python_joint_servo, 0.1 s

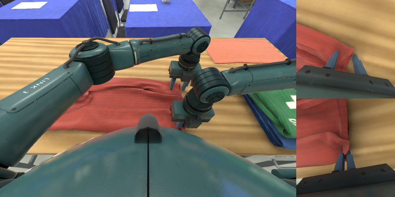R joints 85 44 -98 139 80 -82 95, 275 -118 816, -1 6 -100, 1 -100 -6, 8. L joints 82 -15 -88 57 80 -94 71, 455 -131 817, -1 8 -100, -1 -100 -8, 44. Torso joints 298. Base. Head 0 54. Camera 102 0 1216, 59 0 -81, 0 -100 0
right.servo_j([1.489, 0.771, -1.703, 2.424, 1.389, -1.428, 1.658])
right.gripper.move(0.008)
left.servo_j([1.426, -0.256, -1.527, 0.990, 1.393, -1.635, 1.233])
left.gripper.move(0.044)
torso.move(0.298)
base.move(0.000, 0.000, 0.000)
head.move(0.000, 0.943)

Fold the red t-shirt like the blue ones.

right.servo_j([1.485, 0.769, -1.707, 2.422, 1.383, -1.425, 1.658])
left.servo_j([1.419, -0.257, -1.531, 0.987, 1.389, -1.630, 1.230])
head.move(0.002, 0.942)
